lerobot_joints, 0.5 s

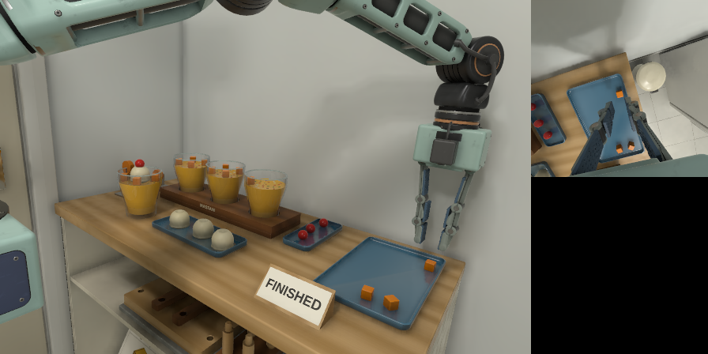R joints 26 63 -14 48 14 71 -35, 606 -348 76, 0 1 -100, -4 -100 -1, 26. Torso joints 409. Base. Camera -2 -445 298, 77 59 -25, 62 -78 6
{"j1.pos": 25.6, "j2.pos": 62.6, "j3.pos": -14.4, "j4.pos": 47.9, "j5.pos": 13.9, "j6.pos": 71.2, "j7.pos": -34.8, "grip.pos": 19, "t1.pos": 408.9, "forward.pos": 0.0, "left.pos": 0.0, "turn_left.pos": 0.0}

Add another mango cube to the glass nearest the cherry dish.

{"j1.pos": 25.5, "j2.pos": 63.2, "j3.pos": -14.5, "j4.pos": 48.0, "j5.pos": 13.8, "j6.pos": 70.0, "j7.pos": -34.8, "grip.pos": 19, "t1.pos": 408.9, "forward.pos": 0.0, "left.pos": 0.0, "turn_left.pos": 0.0}
